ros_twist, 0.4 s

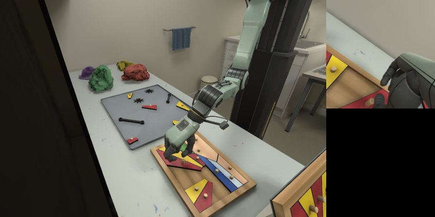R 660 188 59, 6 0 -100, 100 -8 6, 10, tips 22 36 129, 23 77 131, 8 53 89, -13 49 79. Base. Camera 940 547 566, -44 -73 -53, -85 52 -2

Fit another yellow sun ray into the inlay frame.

twist: {linear: {x: -0.025, y: -0.230, z: 0.007}, angular: {x: 0.02, y: -0.01, z: -0.42}}
gripper: {position: 0.010}
thumb: {thumb_x: 0.000, thumb_y: 0.000, thumb_z: 0.000}
index: {index_x: 0.000, index_y: 0.000, index_z: 0.000}
middle: {middle_x: 0.000, middle_y: 0.000, middle_z: 0.000}
ring: {ring_x: 0.000, ring_y: 0.000, ring_z: 0.000}
cmd_vel: {linear: {x: 0.000, y: 0.000}, angular: {z: 0.000}}
